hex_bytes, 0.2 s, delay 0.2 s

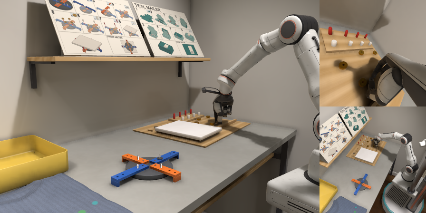R 324 352 1411, 0 100 0, 9 0 100, 3, tips 25 48 155, 26 83 156, 9 62 92, -14 58 82, -31 58 74. Base. Camera 358, 0 18 98, 100 0 0

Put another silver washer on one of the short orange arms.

7FF7FE78F800800800FF4800800800800800800800800800800800800800800800800800800
